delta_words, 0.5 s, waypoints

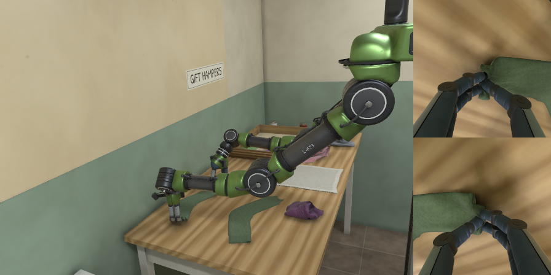R 2 687 1448, -11 99 -7, 84 13 53, 0, tips 0 -7 146, 12 5 147, -12 5 147. L -176 688 1170, 0 99 12, 6 -12 99, 0, tips 0 7 146, 12 -4 147, -12 -5 147. Base. Camera 1500, -2 29 96, 100 8 0

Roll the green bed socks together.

R right 59 up 31 near 33 tipaway 0 open 1t500524486i500481490m500482491 L right 60 up 30 near 33 tipaway 0t500478488i500516492m500517491 B499500500
